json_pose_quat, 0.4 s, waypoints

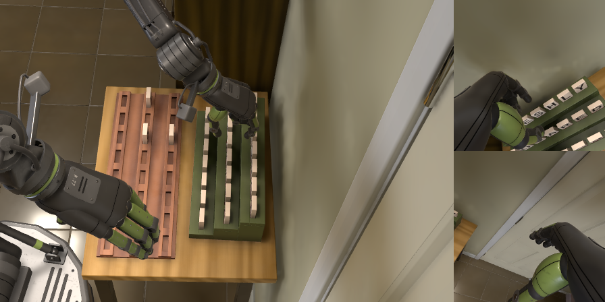R 454 -157 489, 0 0 -100, 100 0 0, 96, tips 15 -12 123, 21 106 124, 4 106 125, -13 107 122, -28 104 102. L 597 196 235, 1 0 -100, -100 -8 -1, 27, tips 15 -17 124, 15 -76 125, 6 -44 74, -10 -40 66, -21 -39 59. Base. Camera 614 -509 1235, -2 55 -83, 99 13 6
{"right": {"position": [0.454, -0.157, 0.489], "rotation": [0.001, -0.707, -0.707, 0.001], "gripper": 0.096, "thumb": [0.015, -0.012, 0.123], "index": [0.021, 0.106, 0.124], "middle": [0.004, 0.106, 0.125], "ring": [-0.013, 0.107, 0.122], "little": [-0.028, 0.104, 0.102]}, "left": {"position": [0.597, 0.196, 0.235], "rotation": [0.002, -0.736, 0.677, -0.002], "gripper": 0.027, "thumb": [0.015, -0.017, 0.124], "index": [0.015, -0.076, 0.125], "middle": [0.006, -0.044, 0.074], "ring": [-0.010, -0.040, 0.066], "little": [-0.021, -0.039, 0.059]}, "base": [0.000, 0.000, 0.000]}

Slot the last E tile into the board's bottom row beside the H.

{"done": true}
